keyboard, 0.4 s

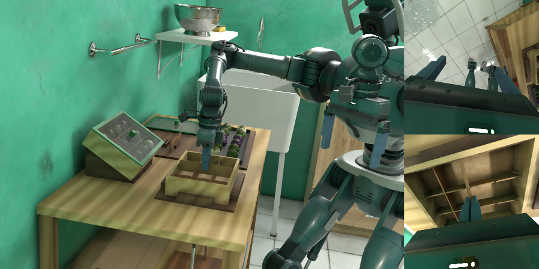R 55 489 1264, 0 100 0, 20 0 98, 2. L 333 288 892, 0 100 0, -61 0 79, 110. Base. Camera 1318, 3 30 95, 100 -9 0

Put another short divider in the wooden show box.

R> f10 w1 x2
